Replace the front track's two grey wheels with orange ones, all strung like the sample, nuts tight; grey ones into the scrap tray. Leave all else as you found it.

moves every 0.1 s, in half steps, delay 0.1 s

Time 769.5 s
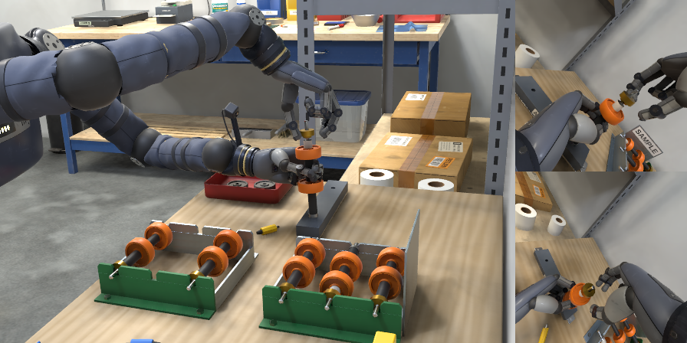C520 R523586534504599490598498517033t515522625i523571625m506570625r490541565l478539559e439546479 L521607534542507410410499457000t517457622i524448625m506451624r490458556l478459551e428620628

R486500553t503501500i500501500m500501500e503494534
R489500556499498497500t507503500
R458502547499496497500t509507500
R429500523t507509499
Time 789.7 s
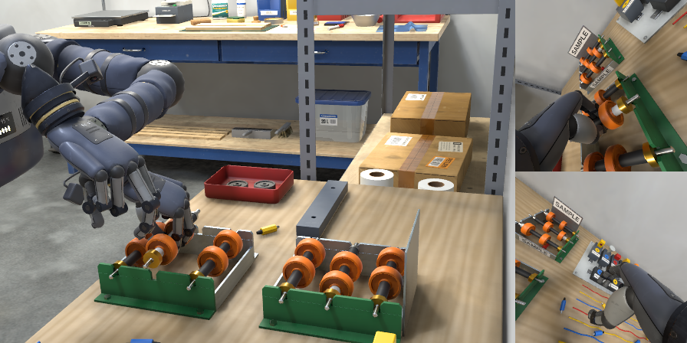C520 R454585435500600500591500458053t515513624i524581625m506581625r490540566l479539560e362554408 L460619489507596526402502518000t516457622i524448626m507451624r490457556l478459551e450568560

hold
hold
L501498503502502501500
L502502505
L505504509503502499500
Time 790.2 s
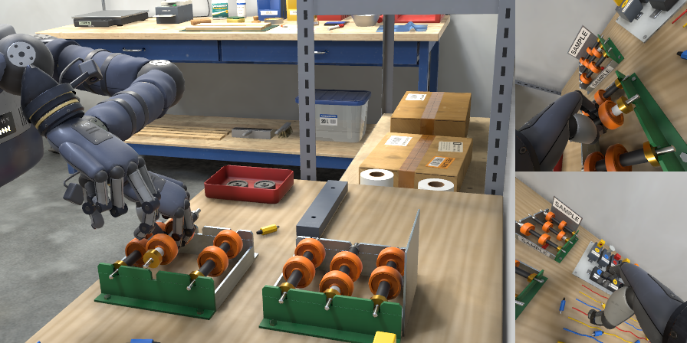C520 R454585434500600500591500458053t515513624i524581625m506581625r490540566l479539560e361554408 L460619489507596527402501519000t516457622i524448626m507451624r490457556l478459551e450568560

L505504509503504499500
L503504503
L500504500
L500506500
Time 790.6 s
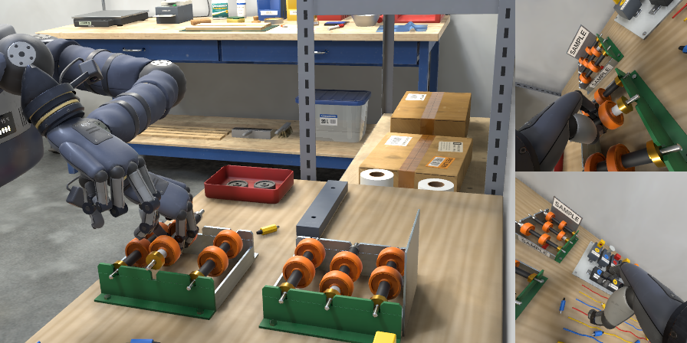C520 R454585435500600500591500458053t515513624i524581625m506581625r490540566l479539560e361554408 L461621490507596528402502520000t516457622i524448626m507451624r490457556l478459551e451568561

L500508500
L498508499
L498506499
L498508499
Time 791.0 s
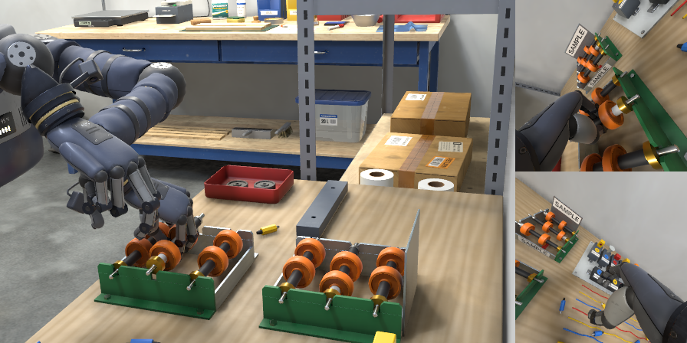C520 R454585435500600500591500458053t515513624i524581625m506581625r490540566l479539560e361554408 L461623490507596528402502520000t516457622i524448626m507451624r490457556l478459551e451569561

L500510500497500501500
L499510502
L499508502497500501500
L500506500
